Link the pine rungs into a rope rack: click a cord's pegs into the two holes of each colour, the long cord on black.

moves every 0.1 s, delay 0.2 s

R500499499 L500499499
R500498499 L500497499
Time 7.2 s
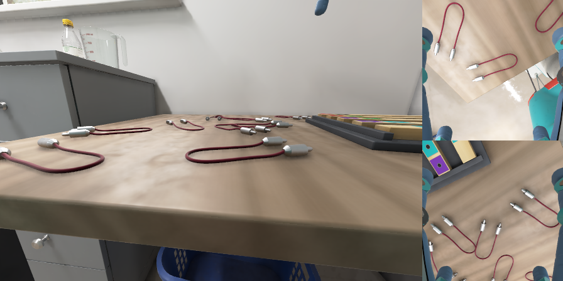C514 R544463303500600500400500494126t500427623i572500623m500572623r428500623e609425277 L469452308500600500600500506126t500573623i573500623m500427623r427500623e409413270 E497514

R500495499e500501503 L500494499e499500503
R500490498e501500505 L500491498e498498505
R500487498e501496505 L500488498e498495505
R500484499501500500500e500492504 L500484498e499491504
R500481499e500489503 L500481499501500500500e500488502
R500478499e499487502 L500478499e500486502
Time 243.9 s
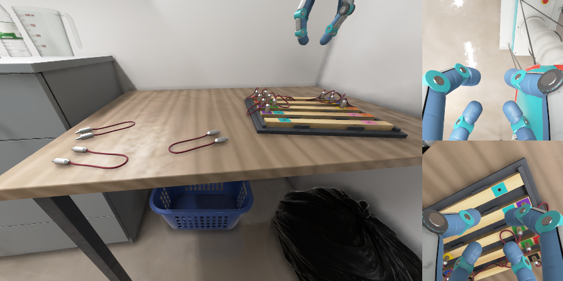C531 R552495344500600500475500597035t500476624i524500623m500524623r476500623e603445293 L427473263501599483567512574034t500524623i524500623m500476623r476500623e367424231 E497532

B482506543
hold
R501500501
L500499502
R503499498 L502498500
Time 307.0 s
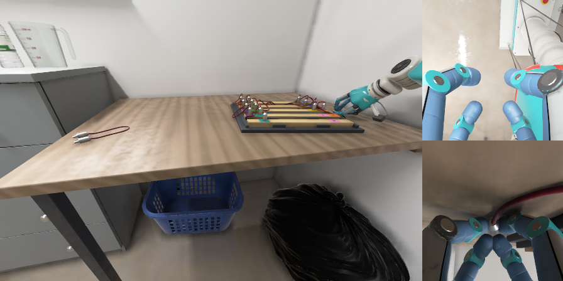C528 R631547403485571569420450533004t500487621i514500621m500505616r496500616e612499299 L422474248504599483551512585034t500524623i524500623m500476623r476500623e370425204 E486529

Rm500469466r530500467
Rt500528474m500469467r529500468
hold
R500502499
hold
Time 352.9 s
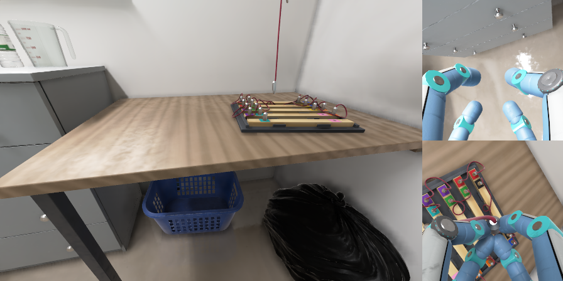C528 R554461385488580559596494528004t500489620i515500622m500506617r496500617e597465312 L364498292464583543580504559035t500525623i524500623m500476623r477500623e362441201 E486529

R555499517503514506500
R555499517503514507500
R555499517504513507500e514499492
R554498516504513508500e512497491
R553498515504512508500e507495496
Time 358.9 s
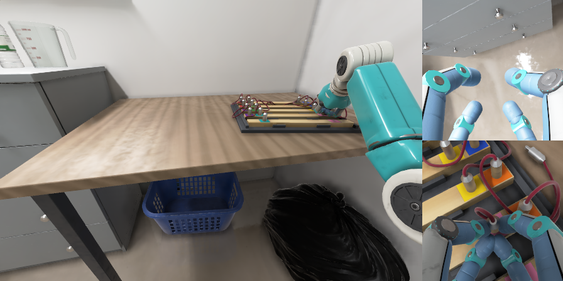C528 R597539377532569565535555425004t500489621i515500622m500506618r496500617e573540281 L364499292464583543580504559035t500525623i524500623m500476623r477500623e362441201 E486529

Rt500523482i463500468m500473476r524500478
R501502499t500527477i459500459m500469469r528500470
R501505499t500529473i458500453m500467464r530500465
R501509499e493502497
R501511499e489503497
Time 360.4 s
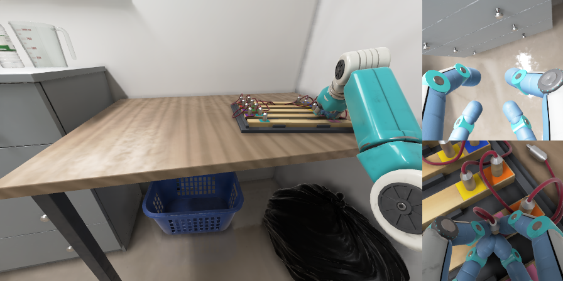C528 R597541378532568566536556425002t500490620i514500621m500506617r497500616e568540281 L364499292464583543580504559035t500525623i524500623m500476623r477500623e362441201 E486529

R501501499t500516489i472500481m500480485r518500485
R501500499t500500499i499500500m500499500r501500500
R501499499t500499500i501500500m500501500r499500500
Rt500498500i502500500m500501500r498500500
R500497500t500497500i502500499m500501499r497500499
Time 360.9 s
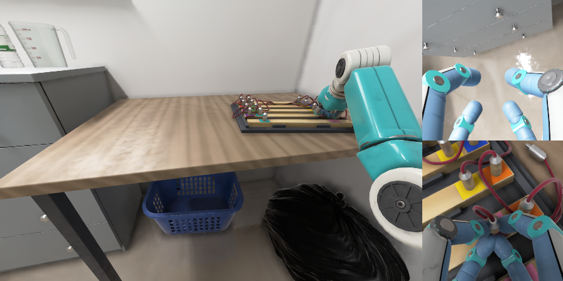C528 R597540377532569565535555425007t500488620i517500623m500508619r496500617e568540281 L364499292464583543580504559035t500525623i524500623m500476623r477500623e362441201 E486529

R500495499499499500500t500493501i505500500m500506501r491500502
R501494500496497502500t500490502i506500500m500510503r487500504
R502493501492494504500t500492502m500511504r487500505
R503492503485489506500i502500501m500509504r490500504
R503491504478485507500m500506502r493500502
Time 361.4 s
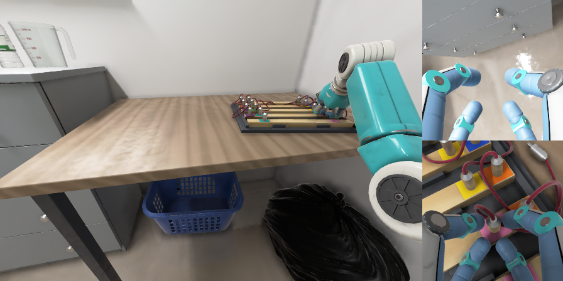C528 R597539378528572563537553423023t500479622i522500622m500516620r485500620e569539282 L364499292464583543580504559035t500525623i524500623m500476623r477500623e362441201 E486529

R504490505472482507500r496500501
R504490505469480506500t500500501
R503491504470481505500
R502493504473484503500
R502496502480488501500
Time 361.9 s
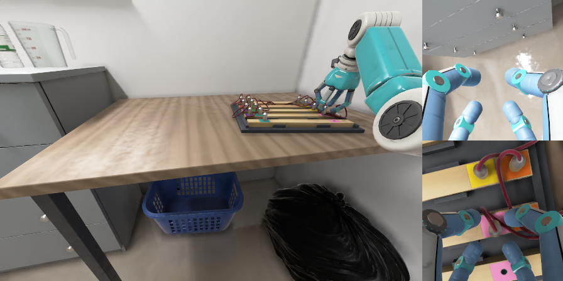C528 R598535379502598522560516421033t500476623i524500623m500523623r477500623e580515305 L364499292464583543580504559035t500525623i524500623m500476623r477500623e362441201 E486529

R502498501487492500500
R501499500493496500500
hold
hold
hold
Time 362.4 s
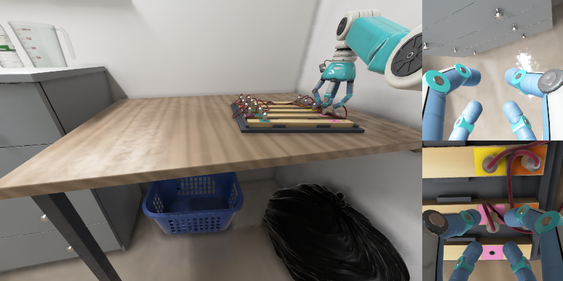C528 R599534380500600499570500428033t500477623i524500623m500523623r477500623e583499312 L364499292464583543580504559035t500525623i524500623m500476623r477500623e362441201 E486529

hold
R500500499
hold
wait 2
R500492500500495500500
R500486500500487499500
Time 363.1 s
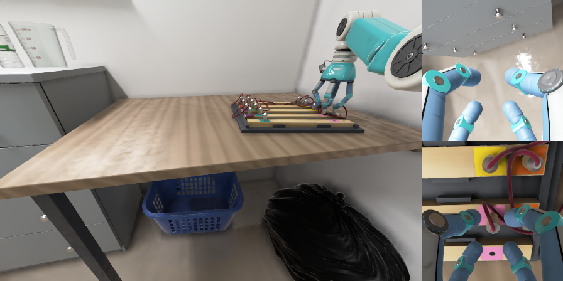C528 R598534380500600500569500428033t500477623i524500623m500523623r477500623e583500311 L364499292464583543580504559035t500525623i524500623m500476623r477500623e362441201 E486529

R500484500501476499500
R501487500501465500500
R501492500500457500500
R500496500500453500500
R500499499500451500500
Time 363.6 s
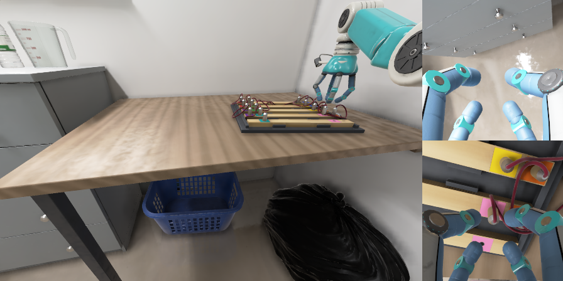C528 R599529380500600500590500456033t500477623i524500623m500523623r477500623e584498312 L364499292464583543580504559035t500525623i524500623m500476623r477500623e362441201 E486529

R501500499500451500500
R500502499500454500500
R500506499500458500500
R500510499500470500500
R500511499500481500500
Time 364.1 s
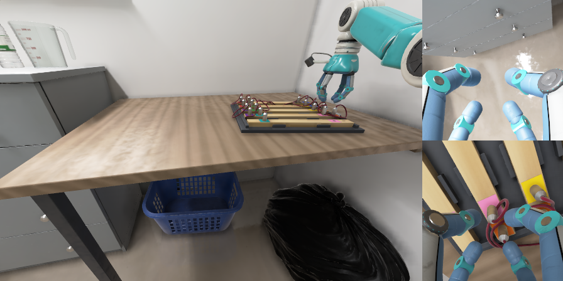C528 R599529380500600500590500543033t500477623i524500623m500523623r477500623e588497311 L364499292464583543580504559035t500525623i524500623m500476623r477500623e362441201 E486529

R500506500500491500500
hold
hold
hold
hold
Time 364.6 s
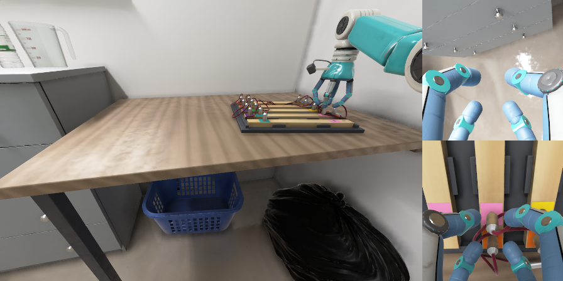C528 R599534380500600500572500570033t500477623i524500623m500523623r477500623e589499310 L364499292464583543580504559035t500525623i524500623m500476623r477500623e362441201 E486529

R500502499t500504500i496500500m500497501r503500501
R499506499t500511496i485500494m500486495r513500495
R499507499t500503500i497500500m500497500r502500500
R499505500r499500501
R500502499r496500502
hold
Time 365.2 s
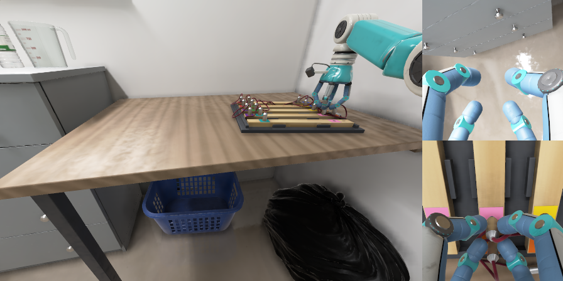C528 R598536380500600500572500569021t500483622i516500622m500517622r483500621e589500310 L364499292464583543580504559035t500525623i524500623m500476623r477500623e362441201 E486529

Rt500499500
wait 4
R500498500
hold
hold
hold
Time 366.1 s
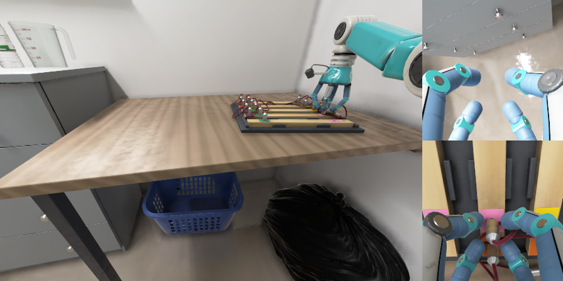C528 R598537380500600500572500569026t500480623i520500623m500520623r480500623e589500310 L364499292464583543580504559035t500525623i524500623m500476623r477500623e362441201 E486529

Rt500505500i495500500m500495500r504500500
hold
Rt500505500i495500500m500495500r504500500
Rt500504500i495500500m500495500r505500500
Rt500502500i498500500m500498500r503500500
Rt500510495i485500492m500485492r514500493
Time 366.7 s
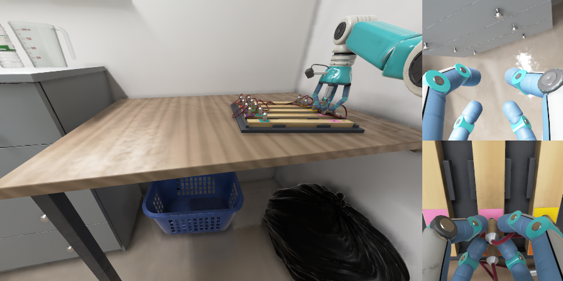C528 R598537380500600500572500569016t500485623i515500623m500515623r484500623e589500310 L364499292464583543580504559035t500525623i524500623m500476623r477500623e362441201 E486529

Rt500501500i499500500m500498500r502500500
Rt500507496i489500494m500489494r510500494
Rt500513492i481500488m500481488r519500488
Rt500516490i478500485m500478485r522500485
Rt500514491i479500486m500479486r521500487
Rt500516490i477500484m500477484r523500485
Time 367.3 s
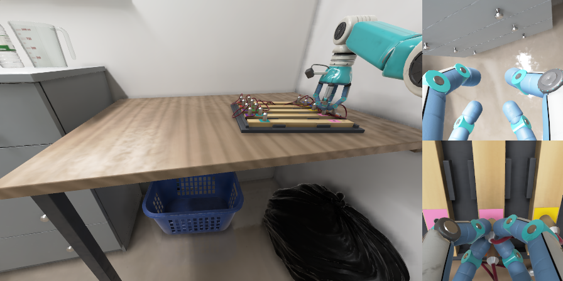C528 R598537380500600500572500569008t500489622i510500622m500510622r488500622e589500310 L364499292464583543580504559035t500525623i524500623m500476623r477500623e362441201 E486529

Rr524500484
Rt500517489i476500483m500476483
hold
Rt500517490i477500484
Rm500477484
R501498499500508501500
R501497499500522501500t500515490i478500485m500478485r522500485
R500497499500531500500t500514491i480500487m500479487r521500487
R501498499500534500500t500513492i481500488m500481488r520500488
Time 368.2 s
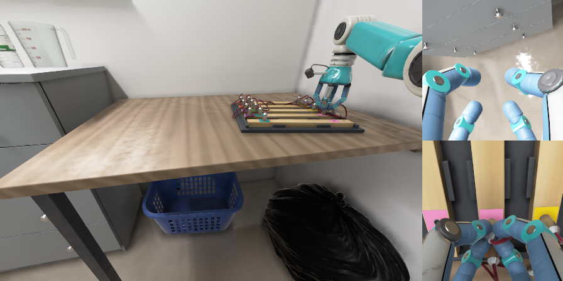C528 R598537380499600500578500562007t500490622i509500621m500510622r489500622e588500310 L364499292464583543580504559035t500525623i524500623m500476623r477500623e362441201 E486529

R501498499500535500500r519500488
R500498499500534500500i482500489r519500489
R500498499500535500500t500512493i483500489m500482489r518500489
R501498499500535500500m500483489
R501498499500535500500t500511493i483500490m500483490r517500490
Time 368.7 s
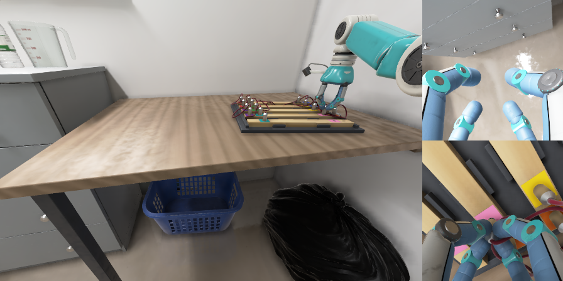C528 R598536380500600500600500503007t500490622i509500622m500510622r488500622e586501311 L364499292464583543580504559035t500525623i524500623m500476623r477500623e362441201 E486529

R500498499500534500500i484500490
R500498499500534500500m500484490
R501498499500535500500
R501498499500527500500t500513493i482500489m500482489r519500489
Rt500513492i481500488m500481488r519500488
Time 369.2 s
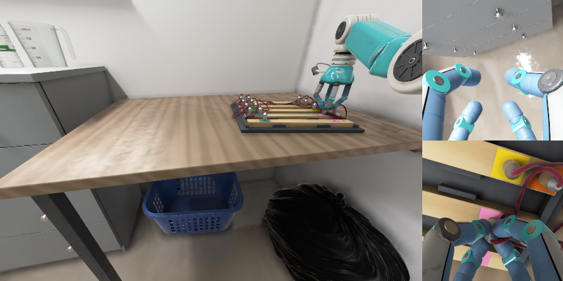C528 R599536380500600500585500447007t500489622i509500622m500510622r488500622e584501311 L364499292464583543580504559035t500525623i524500623m500476623r477500623e362441201 E486529

R500500500500503500500r520500488
Rr519500488
hold
hold
R500501499
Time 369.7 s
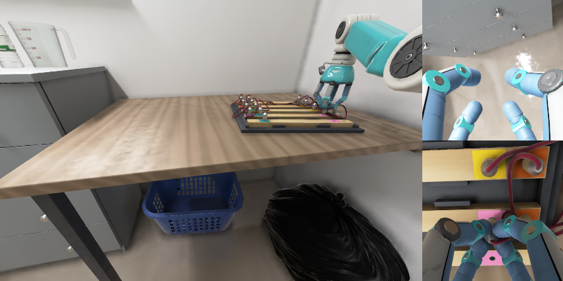C528 R599536380500600500569500428007t500490622i509500622m500510622r488500622e583500311 L364499292464583543580504559035t500525623i524500623m500476623r477500623e362441201 E486529

R500502499
R500503499
hold
R501504499
Rt500514492i480500487m500480487r520500488
hold
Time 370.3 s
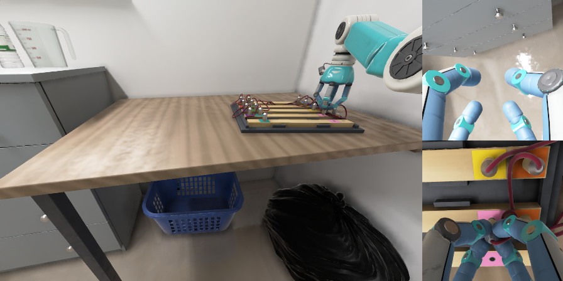C528 R599536380500600500569500428007t500490622i509500622m500510622r489500622e583501311 L364499292464583543580504559035t500525623i524500623m500476623r477500623e362441201 E486529

R500503499
hold
hold
Rt500522484i470500475m500469475r531500476
Rt500532471i460500454m500460454r541500455
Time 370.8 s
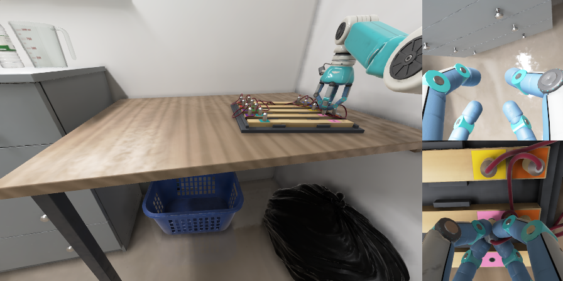C528 R599537380500600501569501428007t500490622i509500622m500510622r489500622e583501311 L364499292464583543580504559035t500525623i524500623m500476623r477500623e362441201 E486529

R500504499t500533468i459500450m500459450r542500451
Ri460500451m500460451
R501504499
R501505499m500460452
R500506499
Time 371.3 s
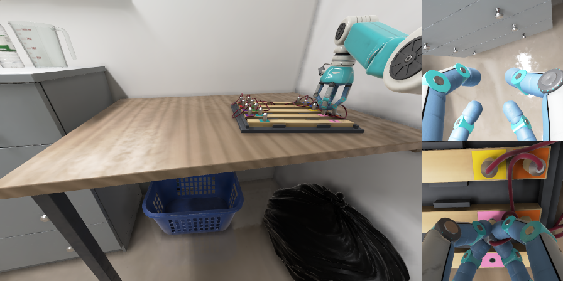C528 R599537380500600501569501428005t500490621i508500621m500509621r489500621e583501311 L364499292464583543580504559035t500525623i524500623m500476623r477500623e362441201 E486529

R500507499
R501509499
R501511499
R501513499
R500514499
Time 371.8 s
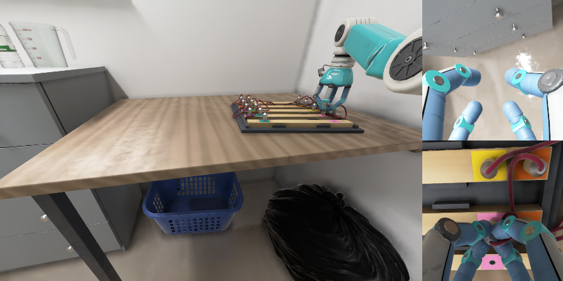C528 R599538380500600501569501428005t500490621i508500621m500509621r489500621e583501311 L364499292464583543580504559035t500525623i524500623m500476623r477500623e362441202 E486529

R500514499
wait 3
R500508499
R500505499
R500502499
R500499499
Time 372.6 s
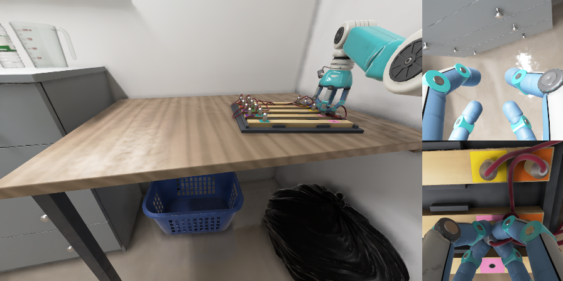C528 R599539380500600501569501428005t500490621i508500620m500509620r489500621e583502311 L364499292464583543580504559035t500525623i524500623m500476623r477500623e362441202 E486529

R500498499
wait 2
Rt500530473i463500458m500462458r539500458
Rt500515488i478500481m500478481r524500481
R500497499t500494499i505500499m500504499r498500498
Rt500487502i516500502m500515502r487500502
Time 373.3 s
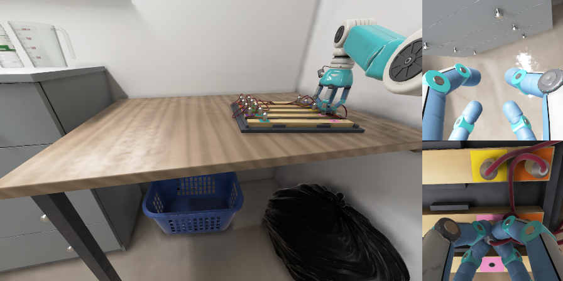C528 R599539380500600500569500428005t500490621i508500621m500509621r489500621e582502311 L364499292464583543580504559035t500525623i524500623m500476623r477500623e362441201 E486529

Rt500485503i517500503m500517503r486500503
Rt500490502i514500503r488500503
Rt500497500i505500501m500505501r495500501
Rr499500500
Rt500501500i499500500r501500500
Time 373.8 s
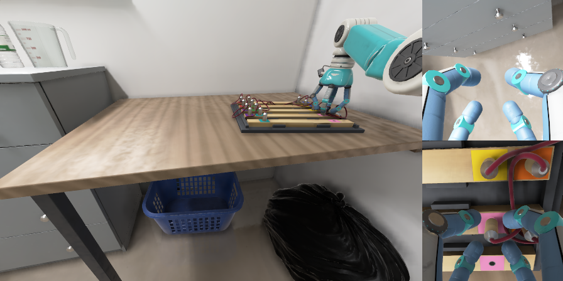C528 R598538380500600500569500428036t500475623i525500623m500524623r476500623e582501311 L364499292464583543580504559035t500525623i524500623m500476623r477500623e362441201 E486529

R501498499
R501495499
R500491499e504498500
R500484500
R501479499
R501476499501496500500
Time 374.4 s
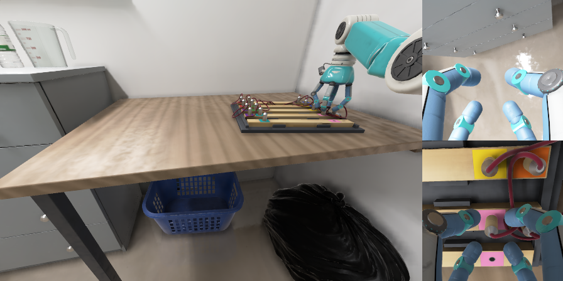C528 R599536380500600500569500428035t500476623i524500623m500524623r476500623e583501311 L364499292464583543580504559035t500525623i524500623m500476623r477500623e362441201 E486529

R503476500502491500500
R506480501504482501500
R510486501506473501500
R513492501508465500500
R515494502510459500500
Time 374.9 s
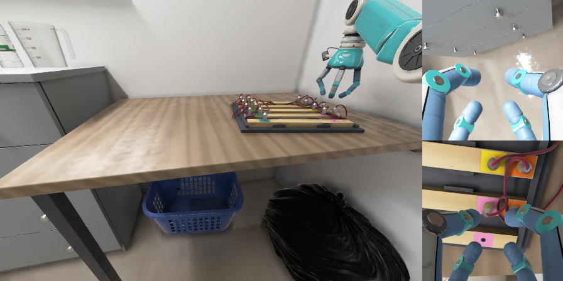C528 R601524380498600506586505449035t500476623i524500623m500524623r476500623e586497312 L364499292464583543580504559035t500525623i524500623m500476623r477500623e362441201 E486529

R515495502511456498500
R515495501512455496500
R515496501512455495500
R516496502513456494500
R516496502514456492500
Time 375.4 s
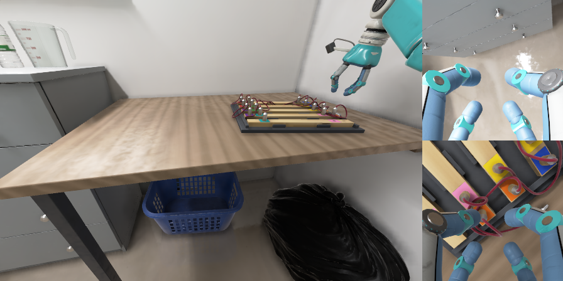C528 R608522382492598521598504520035t500476623i524500623m500524623r476500623e594501308 L364499292464583543580504559035t500525623i524500623m500476623r477500623e362441201 E486529

R515495502515457490500
R515495502515457488500
R516495502516458487500
R516496502516458485500
R516496502517459484500
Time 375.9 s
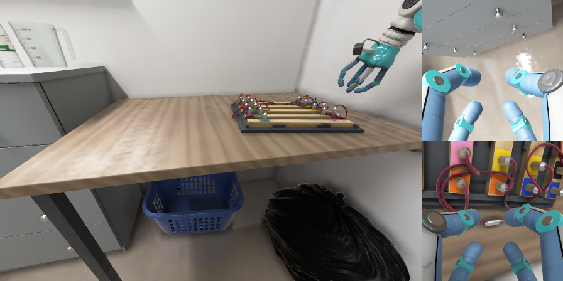C528 R616520384485592537551475582035t500476623i524500623m500524623r476500623e605503302 L364499292464583543580504559035t500525623i524500623m500476623r477500623e362441201 E486529

R515496502518460483500
R516495502518461481500
R515496502518463480500
R514499502518465480500
R512507502517468480500
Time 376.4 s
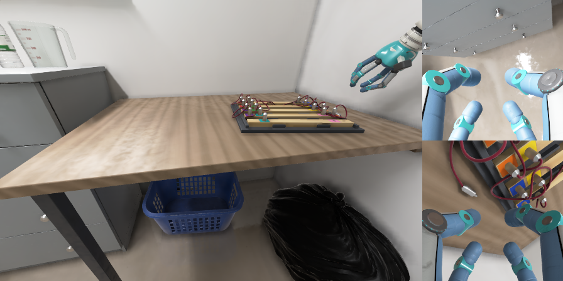C528 R625518386479581554465442574035t500476623i524500623m500524623r476500623e616504294 L364499292464583543580504559035t500525623i524500623m500476623r477500623e362441201 E486529

R508517503516472481500
R504526504513477484500
R501532504511483487500
R500530503508488490500
R500522501505492494500
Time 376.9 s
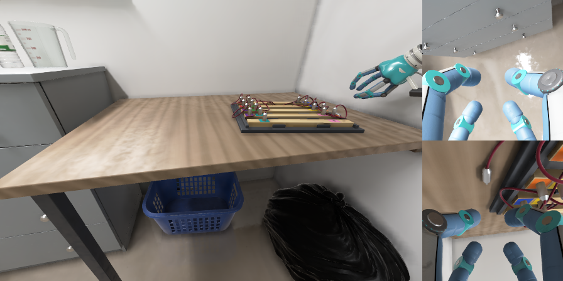C528 R629527388475573563423445533035t500476623i524500623m500524623r476500623e619507289 L364499292464583543580504559035t500525623i524500623m500476623r477500623e362441201 E486529

R499511501503496497500
R499504500
hold
hold
R499502502499500500500
